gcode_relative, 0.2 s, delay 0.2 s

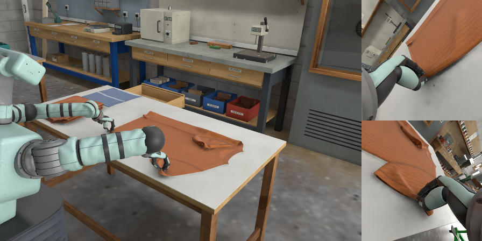R 586 -271 811, 7 -5 -100, 80 -59 9, 0, tips 13 38 100, 16 49 104, 4 50 103. L 712 187 812, 9 0 -100, -99 4 -9, 0, tips 12 -37 100, 15 -49 104, 3 -50 104. Base. Camera -353 -1010 1575, 76 51 -40, 57 -82 3

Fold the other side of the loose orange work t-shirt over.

T1 G91 G1 X1.4 Y-1.0 Z-0.6
T1 M100 (thumb) 0.7 2.2 -1.3
T1 M100 (index) -0.5 -1.0 0.1
T2 G91 G1 X1.5 Y-0.9 Z0.4 A0.0 B0.0 C0.0 S0.0
T2 M100 (thumb) 0.6 -2.5 -1.4
T2 M100 (index) -0.2 1.8 -1.4
T2 M100 (middle) 0.0 2.0 -0.6
